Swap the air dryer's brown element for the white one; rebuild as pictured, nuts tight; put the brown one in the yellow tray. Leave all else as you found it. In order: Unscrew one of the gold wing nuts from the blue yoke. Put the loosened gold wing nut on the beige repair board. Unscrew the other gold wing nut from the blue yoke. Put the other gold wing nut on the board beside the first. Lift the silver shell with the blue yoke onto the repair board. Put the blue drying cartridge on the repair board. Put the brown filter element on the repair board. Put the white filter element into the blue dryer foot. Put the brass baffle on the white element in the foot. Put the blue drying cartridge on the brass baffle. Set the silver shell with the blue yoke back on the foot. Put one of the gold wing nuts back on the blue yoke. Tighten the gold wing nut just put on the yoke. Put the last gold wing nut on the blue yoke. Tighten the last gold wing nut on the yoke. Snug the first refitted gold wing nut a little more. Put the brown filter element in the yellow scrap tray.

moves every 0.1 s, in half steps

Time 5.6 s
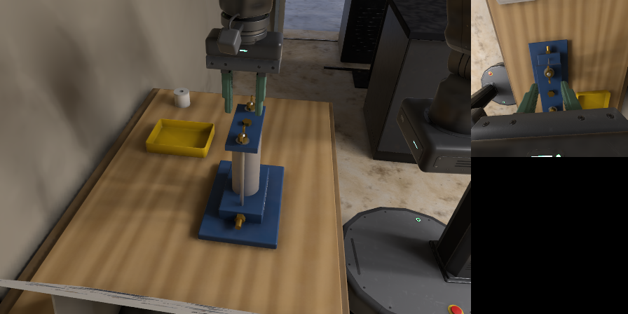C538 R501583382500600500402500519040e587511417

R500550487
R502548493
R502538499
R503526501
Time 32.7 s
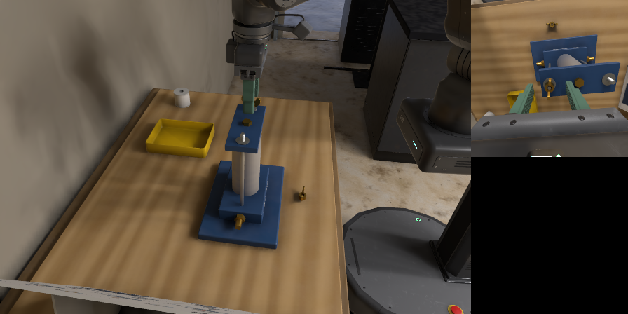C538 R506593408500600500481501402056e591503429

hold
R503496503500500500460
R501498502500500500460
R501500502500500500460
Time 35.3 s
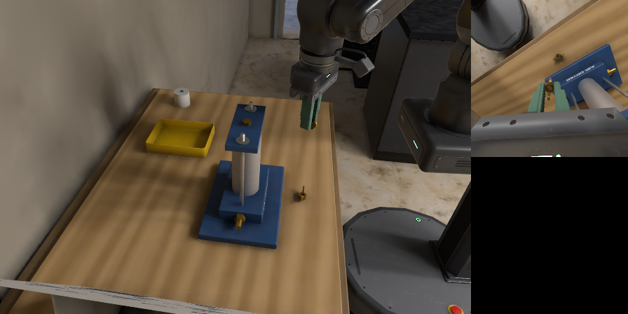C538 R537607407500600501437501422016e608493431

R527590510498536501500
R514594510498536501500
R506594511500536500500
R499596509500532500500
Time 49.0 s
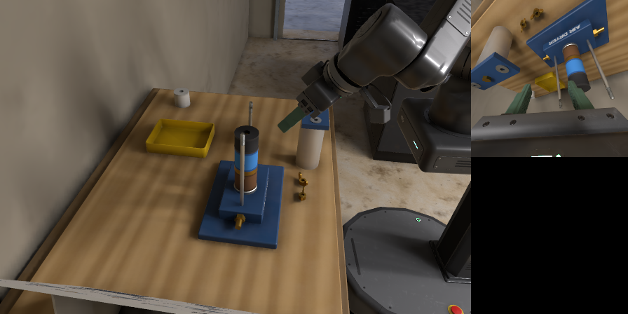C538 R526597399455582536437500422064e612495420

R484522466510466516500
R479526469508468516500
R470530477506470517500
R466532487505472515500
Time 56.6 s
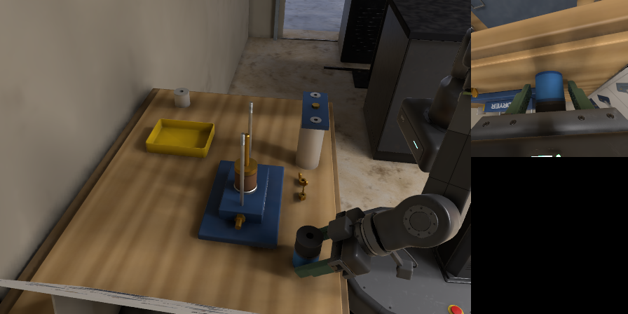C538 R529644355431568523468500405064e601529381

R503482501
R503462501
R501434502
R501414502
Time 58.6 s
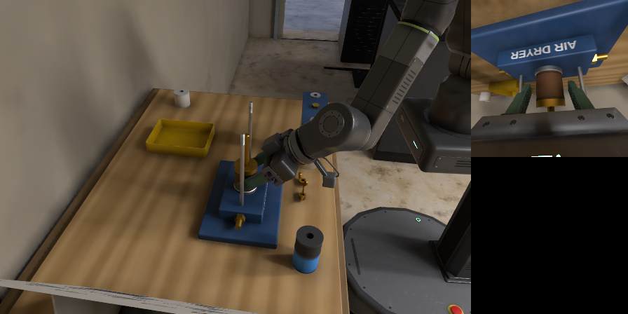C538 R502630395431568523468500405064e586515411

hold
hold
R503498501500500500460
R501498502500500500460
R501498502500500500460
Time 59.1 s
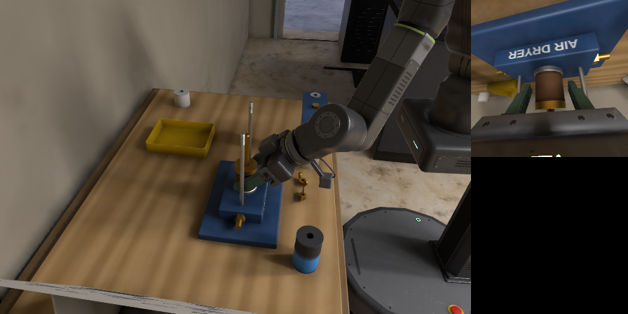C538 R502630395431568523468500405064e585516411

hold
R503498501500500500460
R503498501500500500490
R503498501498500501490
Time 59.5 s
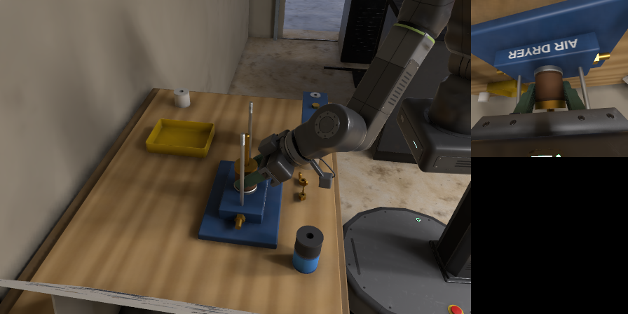C538 R502630395431568523468500405047e585516411

R503498501498500501490
R503498503500500500500
hold
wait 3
R503488501
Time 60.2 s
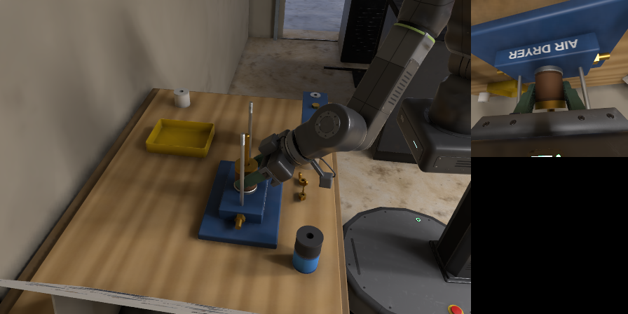C538 R502630395431568523469500405047e585516412

R503474501
R503450501
R503430501
R503408501
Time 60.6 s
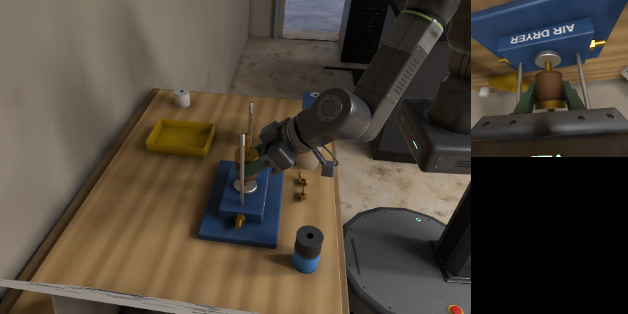C538 R502621395431568523469500405047e590510414

R503396501
R503394501
R503402501
R504420501
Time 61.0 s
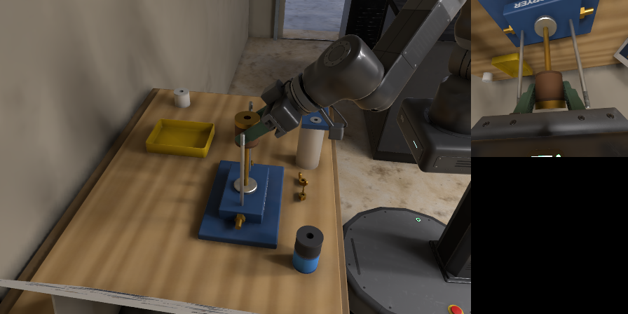C538 R502599395431569523469500405047e601501419

R508442499
R519468493
R531490487
R546516480
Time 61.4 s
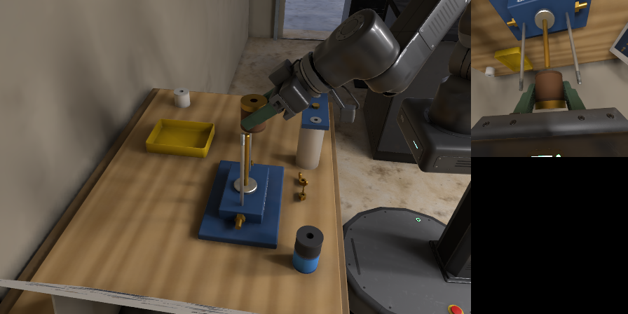C538 R505592393431568523469500405047e606497421

R556540474
R562564472
R564576471
R563586474
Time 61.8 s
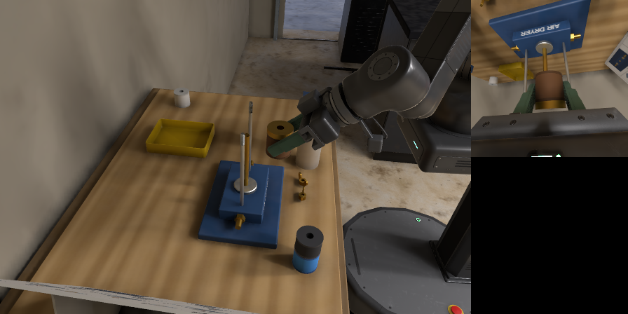C538 R518604387431568523468500405047e607500414

R557590476
R551594478
R546594480
R539592484
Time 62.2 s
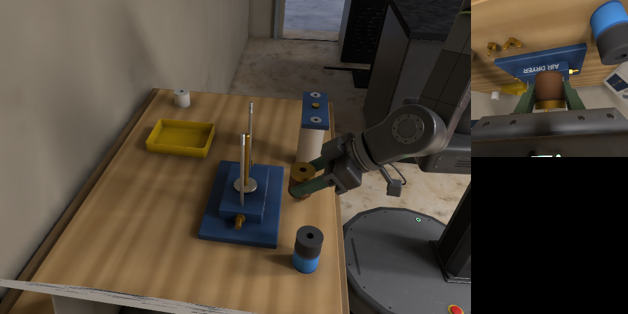C538 R529625381431568523468500405047e603508403

R530588489
R517572494
R508554497
R503534501
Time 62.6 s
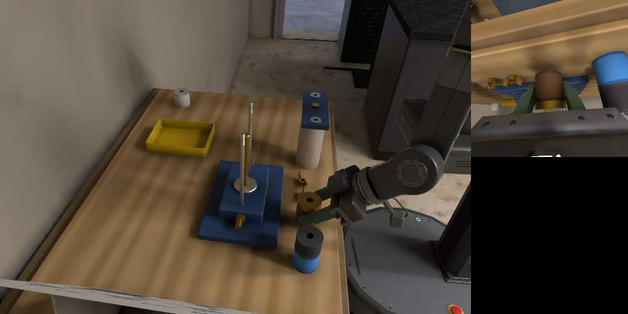C538 R533641379431568523468500405047e597519394

R503518501
R503506501
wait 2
R501498502
hold
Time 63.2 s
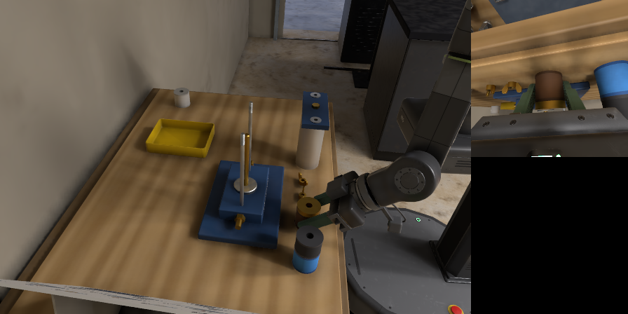C538 R533644379431568523468500405047e596520393

hold
hold
R501498502500500500517
hold
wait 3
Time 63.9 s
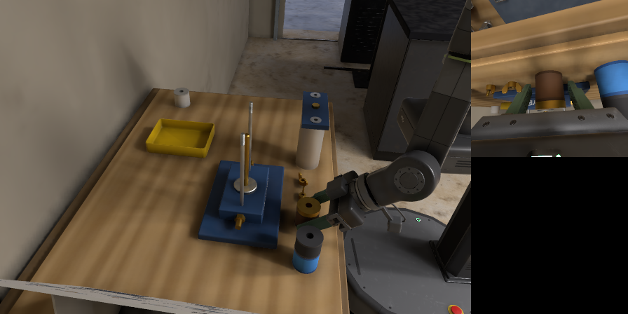C538 R533644379431568523468500405063e596520393

hold
R503494501
R503482501
R503462501
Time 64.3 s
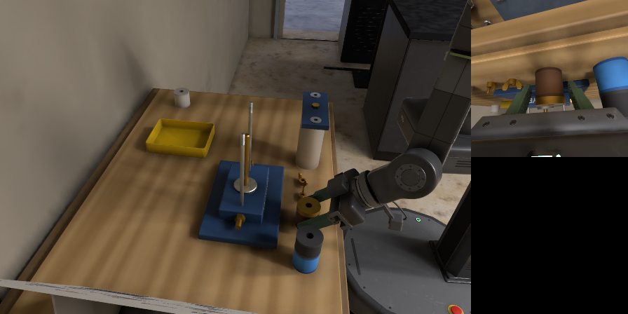C538 R533641379431568523468500405064e597519394

R501434502
R499410504
R500398511
R498398520500504500500
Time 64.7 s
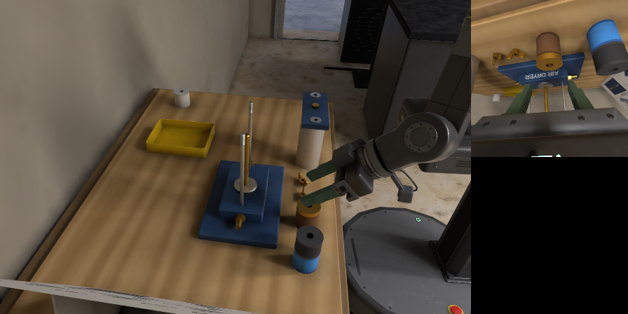C538 R533622380431569523468500405064e605508402

R494402536500506500500
R485412554501508502500
R477426574501510502500
R473444586500512500500
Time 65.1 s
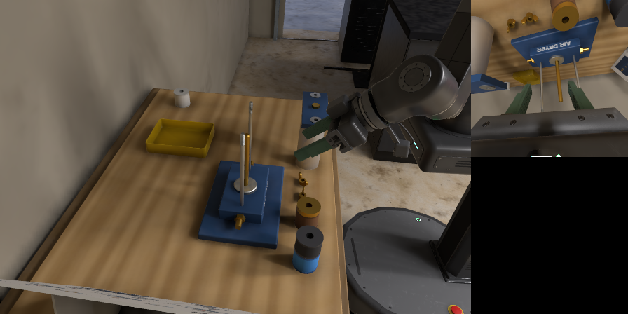C538 R529605393432568527462500407064e613497416

R468460594500512500500
R465474597500512500500
R461486599501512502500
R457494600501512502500
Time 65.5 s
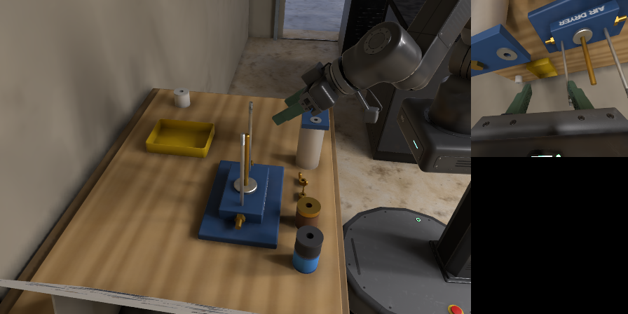C538 R521600414435568533454500411064e612493427

R456502598500512500500
R454506597500512500500
R451510596500512500500
R451514594500512500500
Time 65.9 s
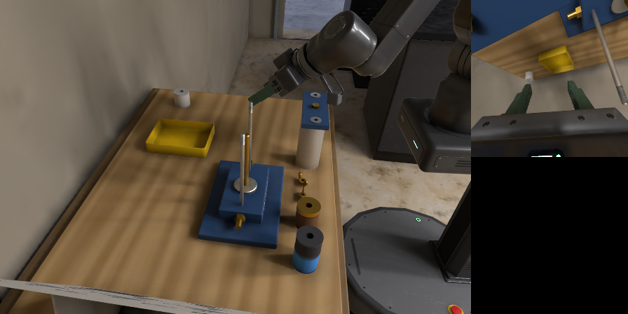C538 R511602435439569539447500415064e605494434

R450516592501512502500
R449518588501512502500
R447520589500512500500
R444522588500510500500
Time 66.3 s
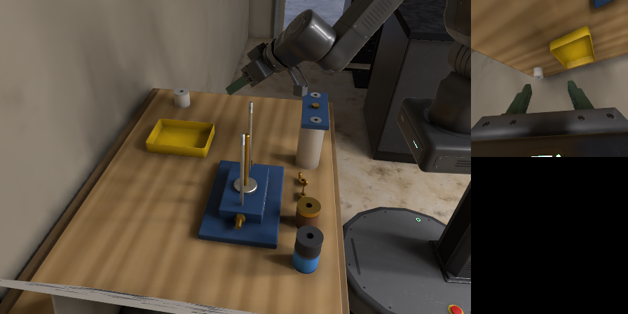C538 R499606455442569544439500421064e594498441

R443524586501510502500
R442526582501512502500
R441528580501512502500
R439530579500512500500
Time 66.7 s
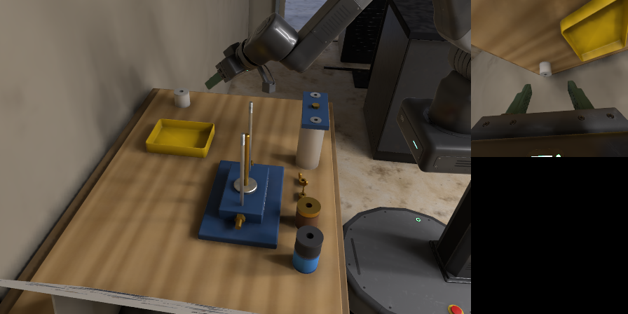C538 R486613473446568549433500426064e582506448

R439532579500512500500
R438532575501510502500
R436534571501510502500
R435536568500508500500
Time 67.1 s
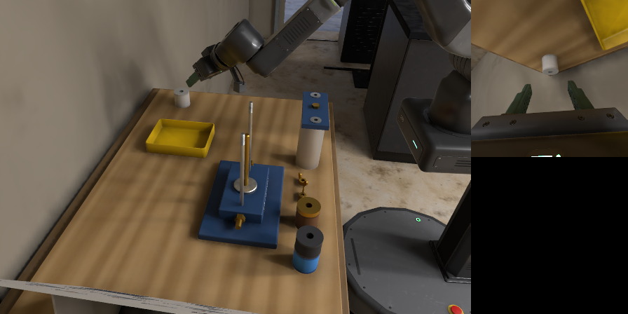C538 R474620488450569553428500431064e569517455

R437540563500506500500
R448538550503504501500
R466530531
R482518515
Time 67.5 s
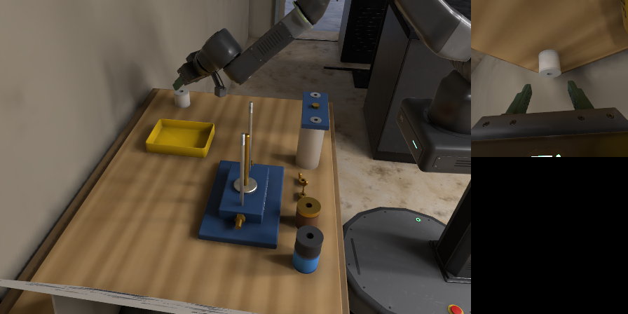C538 R463628499452568555425500434064e560529460

R493506505
R500500500
hold
R502498499
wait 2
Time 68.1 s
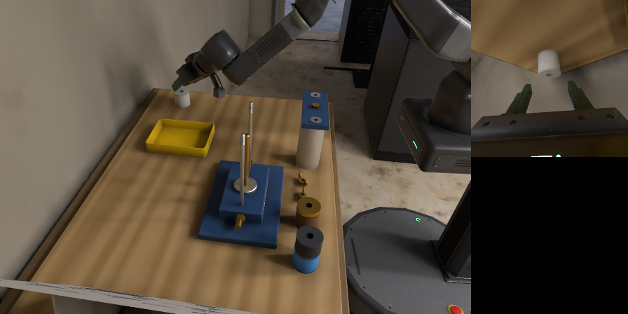C538 R462629500451568555425500433064e559530460

R501498497
hold
hold
hold
R498512505
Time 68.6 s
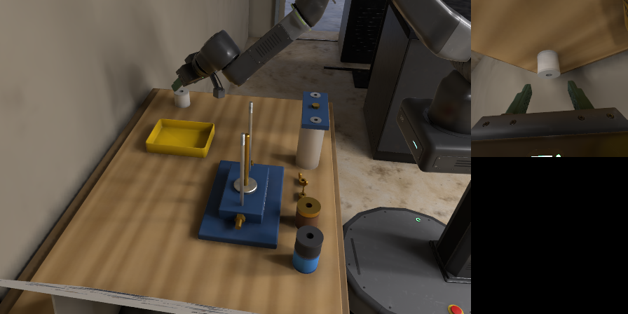C538 R461629500451568555425500433064e559530460

R491526512498500501500
R485544518
R484552521
R487546517
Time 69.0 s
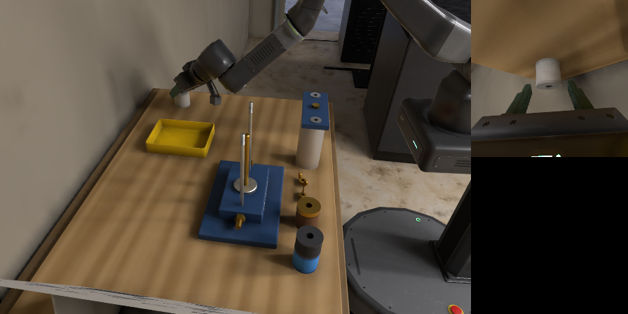C538 R458638503451569554425500434064e555538462

R491532512
R496516506
hold
hold
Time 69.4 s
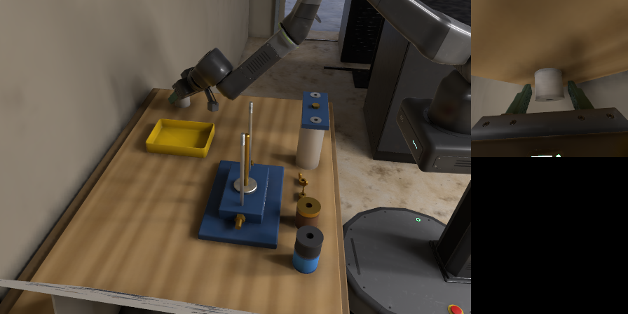C538 R457643505451568554425500433064e553542464

R502498499500500500460
R502498499500500500460
R502498499500500500460
R503498501500500500460
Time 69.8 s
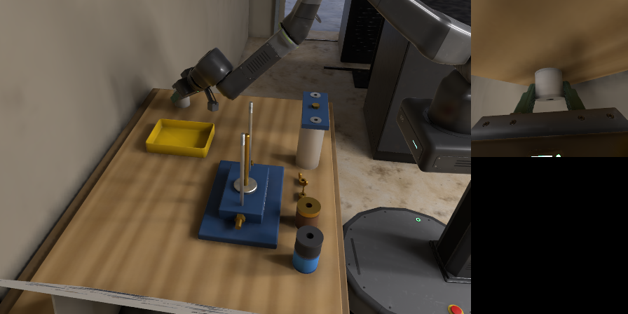C538 R457643505451569554425500433046e553542464

R503498501500500500490
R503498501500500500490
R502498499500500500490
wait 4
R502484499
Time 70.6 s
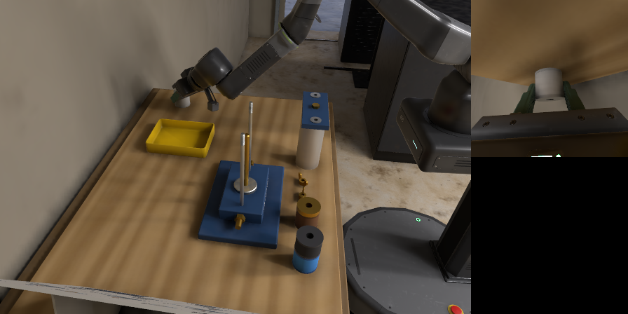C538 R457643505452569554425500433046e553542464

R503468497
R503448480
R505436460500498500500
R508426440500494500500
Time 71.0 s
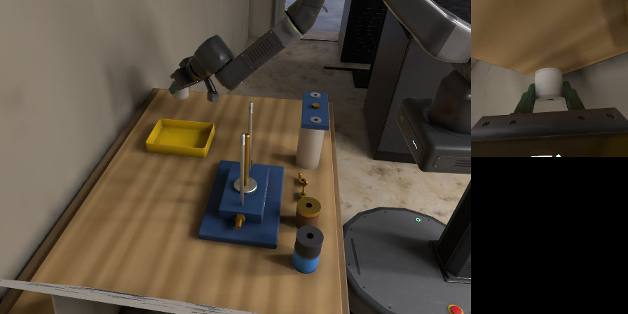C538 R457631499451569553426500432046e556535460

R512424426500492500500
R514424419500490500500
R517426416500488500500
R519430415500486500500
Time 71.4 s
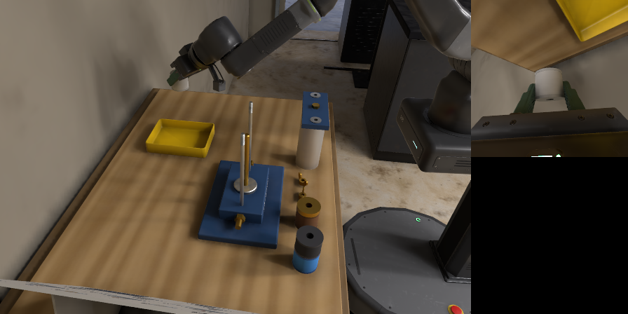C538 R459617483447568550431500427046e564523452

R522434412500486500500
R525438410500486500500
R528440412500486500500
R532442410500488500500
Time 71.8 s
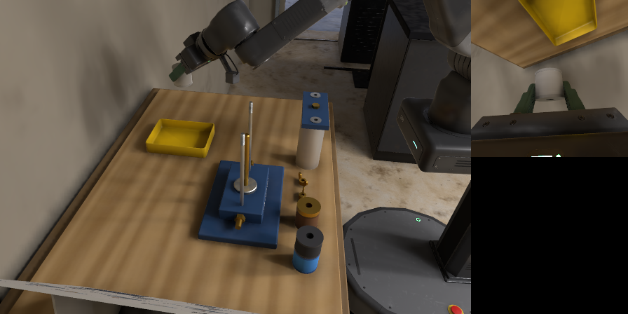C538 R465602461441568543441500420046e574513443

R534444410500488500500
R537448408500486500500
R539452408500486500500
R544456408500486500500
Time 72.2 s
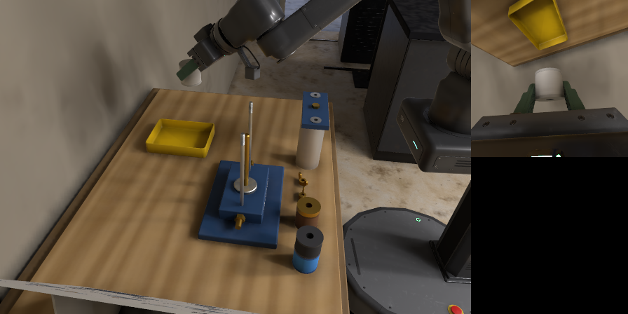C538 R473591441437568537449500414046e585505436

R546460407500486500500
R550464408500488500500
R552470407500488500500
R556478408499486498500
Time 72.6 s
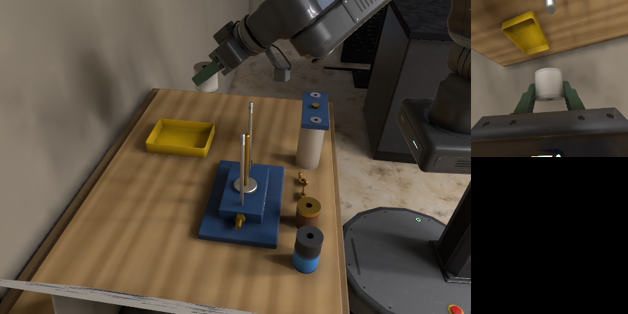C538 R483584420434568531458500409046e595500430

R562486410499486498500
R565498413498486501500
R565512415498488501500
R558530431500492500500
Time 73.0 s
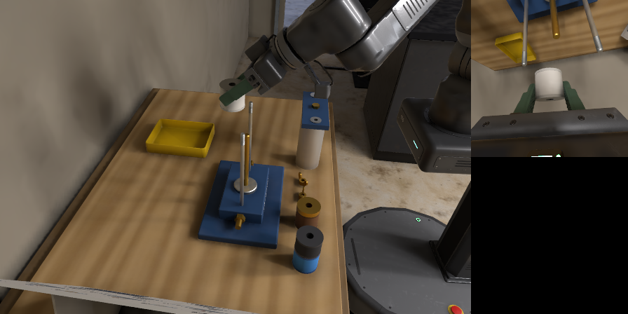C538 R497585400431568525466500406046e604497425

R548544449500494500500
R528546471
R513536489
R504520501
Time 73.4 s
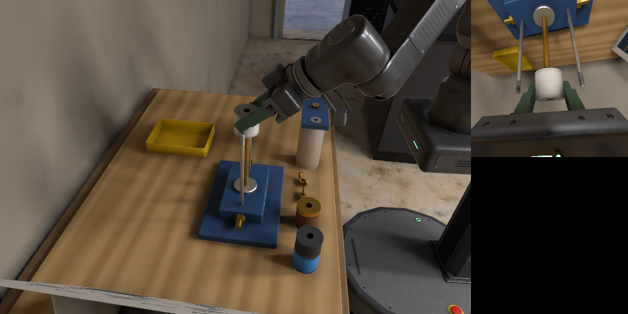C538 R502594395431568523468500405046e603499420

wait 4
R503498501
hold
R503498503
hold
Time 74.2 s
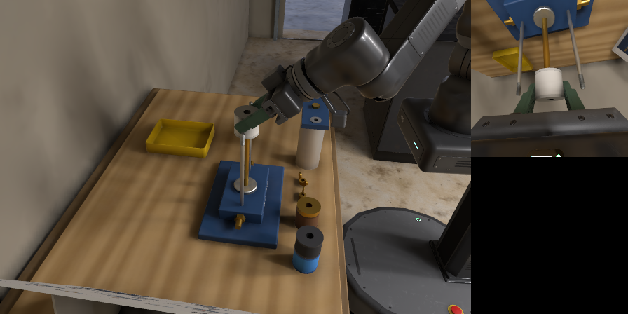C538 R502595395431568523468500405046e603499420

hold
hold
R501500502
R501502502
R501506504500498500500
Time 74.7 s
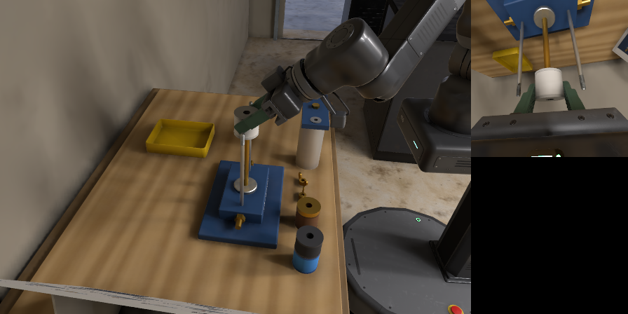C538 R501595395431568523468500405046e603499420

R503508503
R503508503
R503508501
R501510502
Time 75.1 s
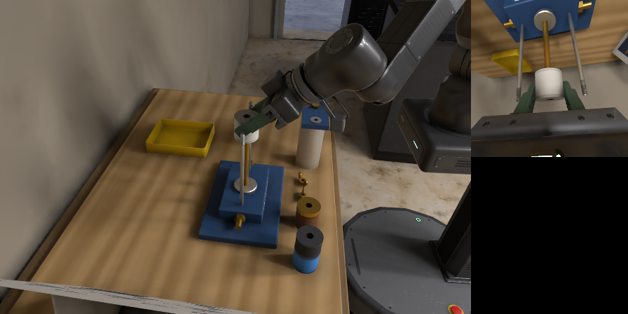C538 R502597395431568523469500405046e602500420

R501508502
R503506501
hold
hold
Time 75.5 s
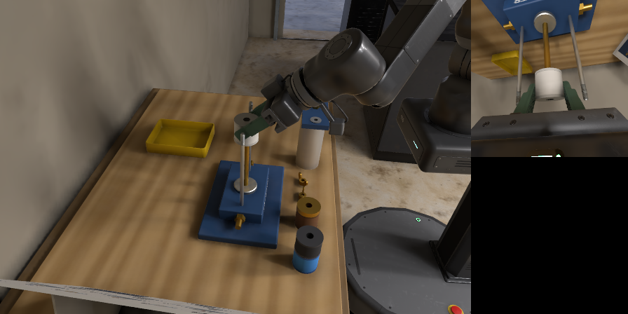C538 R501599395431568523469500405046e601501419

hold
R503510503
R503528503
R501552502
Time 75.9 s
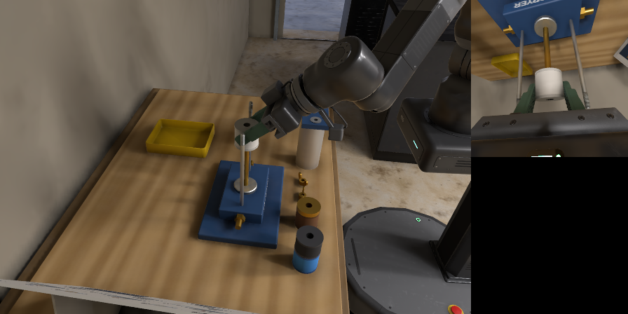C538 R502603395430568523469500405046e600502419

R501570502
R501582502
R503582501
R503574503
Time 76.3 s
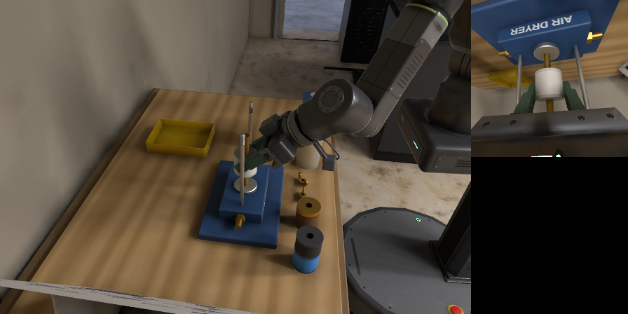C538 R502621395430568523469500405046e591510414

R503560503
R503540501
R503520501
R501506502
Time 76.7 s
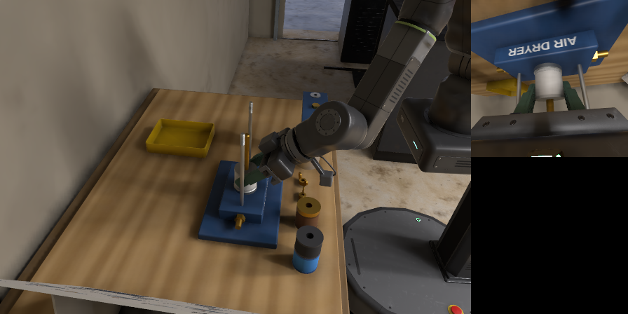C538 R502629395430568523469500405046e586515412

hold
hold
R501498502500500500518
hold
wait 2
